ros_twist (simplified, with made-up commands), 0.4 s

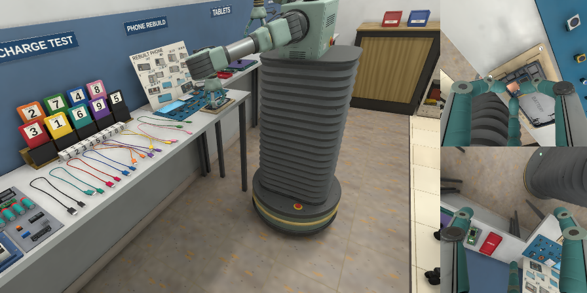R 380 -246 1082, 0 0 -100, 0 100 0, 142, tips 0 -82 147, 71 41 147, -71 41 147. L 379 272 826, -3 0 -100, 100 0 -3, 26, tips 0 20 132, 19 -11 133, -18 -10 133. Base. Camera -298 1200 1310, 49 -68 -54, -84 -54 -8

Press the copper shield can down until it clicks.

right_twist: {linear: {x: 0.000, y: 0.000, z: 0.000}, angular: {x: 0.00, y: 0.00, z: 0.00}}
right_gripper: {position: 0.142}
right_thumb: {thumb_x: 0.000, thumb_y: 0.000, thumb_z: 0.000}
right_index: {index_x: 0.000, index_y: 0.000, index_z: 0.000}
right_middle: {middle_x: 0.000, middle_y: 0.000, middle_z: 0.000}
left_twist: {linear: {x: 0.000, y: 0.000, z: 0.014}, angular: {x: -0.01, y: -0.06, z: 0.00}}
left_gripper: {position: 0.026}
left_thumb: {thumb_x: 0.000, thumb_y: 0.003, thumb_z: 0.002}
left_index: {index_x: 0.000, index_y: 0.000, index_z: 0.000}
left_middle: {middle_x: 0.000, middle_y: 0.000, middle_z: 0.000}
cmd_vel: {linear: {x: 0.000, y: 0.000}, angular: {z: 0.000}}
